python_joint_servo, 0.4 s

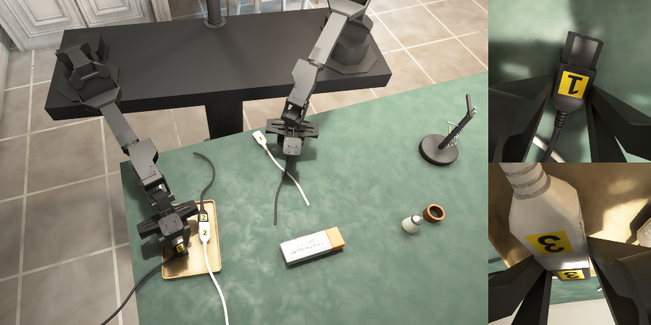R joints 27 65 33 -7 48 9, 700 -168 824, 54 17 -83, -35 94 -4, 26. L joints 39 32 89 -1 56 24, 428 175 819, 3 -1 -100, 25 97 0, 25. Camera 967 -32 1644, -52 6 -85, 13 99 -1
right.servo_j([0.469, 1.131, 0.577, -0.129, 0.845, 0.153])
right.gripper.move(0.026)
left.servo_j([0.680, 0.567, 1.561, -0.009, 0.986, 0.427])
left.gripper.move(0.025)

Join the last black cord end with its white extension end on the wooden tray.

right.servo_j([0.469, 1.140, 0.573, -0.128, 0.845, 0.152])
right.gripper.move(0.041)
left.gripper.move(0.020)
